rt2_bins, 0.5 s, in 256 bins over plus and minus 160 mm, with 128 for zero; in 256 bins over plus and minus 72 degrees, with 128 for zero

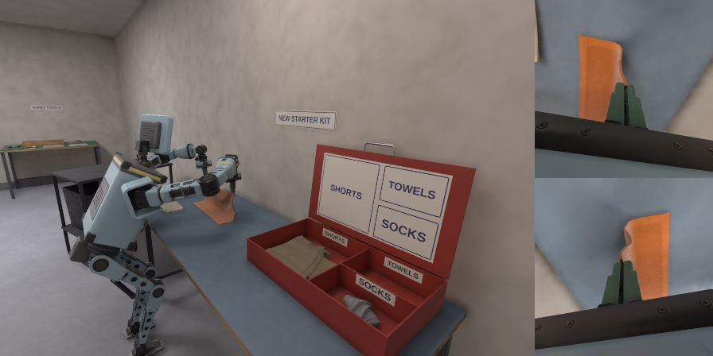R 598 -222 1030, 7 8 -99, -100 0 -7, 2. L 602 219 1030, 8 -9 -99, 100 -1 8, 2. Base. Camera -195 -1688 1561, 57 78 -26, 81 -59 1

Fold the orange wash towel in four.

0 159 128 99 128 130 128 255 159 127 99 128 129 128 255 128 128 128
